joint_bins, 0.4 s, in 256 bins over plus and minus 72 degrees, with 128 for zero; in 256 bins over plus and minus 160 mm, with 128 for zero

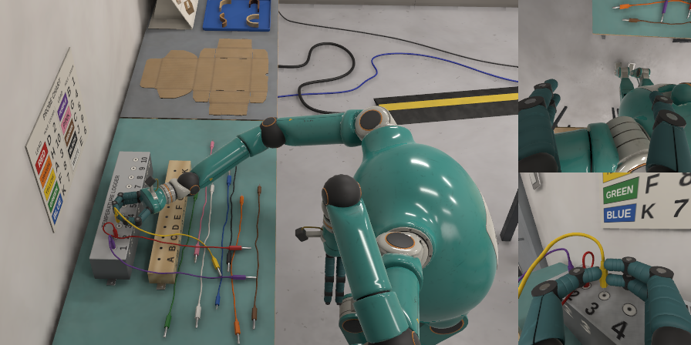R joints 84 40 -68 61 -99 -15 -97, 793 -44 134, 80 60 3, 60 -80 3, 3, tips 0 -12 130, 12 7 131, -12 9 131. L joints 115 107 -32 132 -33 115 -18, 224 291 350, 0 0 -100, 0 -100 0, 126, tips 0 75 145, 12 -74 147, -12 -74 147. Torso joints 414. Base. Camera 349 1159 1449, 3 -73 -69, -100 -4 0

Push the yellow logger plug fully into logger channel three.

128 127 125 125 125 125 133 0 128 130 127 128 126 126 128 127 128 128 128 128 128 128 128 128 255 128 128 128 128 128 128 128 128 128 128 128 128 128
